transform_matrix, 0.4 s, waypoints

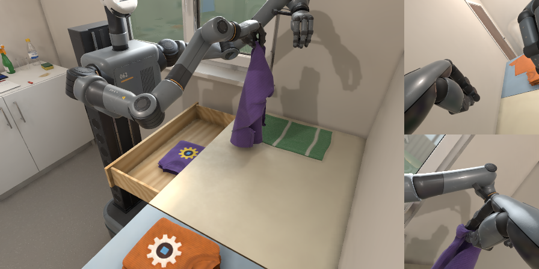R 486 308 616, 21 61 -76, 26 72 65, 0, tips 14 38 123, 24 50 125, 6 52 125, -13 47 121. L 640 326 633, 28 -45 -85, -45 73 -52, 0, tips 11 -47 120, 23 -44 122, 6 -56 127, -13 -52 121. Base. Camera 957 -645 911, -51 65 -57, 80 61 -2
right matrix: -0.944 0.260 0.205 0.486 0.331 0.717 0.613 0.308 0.012 0.646 -0.763 0.616; gripper: 0.000; thumb: 0.014 0.038 0.123; index: 0.024 0.050 0.125; middle: 0.006 0.052 0.125; ring: -0.013 0.047 0.121
left matrix: -0.852 -0.445 0.275 0.640 -0.524 0.726 -0.446 0.326 -0.001 -0.524 -0.852 0.633; gripper: 0.000; thumb: 0.011 -0.047 0.120; index: 0.023 -0.044 0.122; middle: 0.006 -0.056 0.127; ring: -0.013 -0.052 0.121
base: 0.000 0.000 0.000

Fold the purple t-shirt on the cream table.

right matrix: -0.943 0.261 0.205 0.486 0.332 0.720 0.609 0.308 0.011 0.643 -0.766 0.616; thumb: 0.023 0.077 0.102; index: 0.022 0.025 0.111; middle: 0.006 0.039 0.118; ring: -0.012 0.048 0.121
left matrix: -0.852 -0.445 0.275 0.640 -0.524 0.726 -0.446 0.325 -0.001 -0.524 -0.852 0.632; thumb: 0.012 -0.045 0.121; index: 0.024 -0.051 0.125; middle: 0.006 -0.053 0.126
base: 0.000 0.000 -0.001
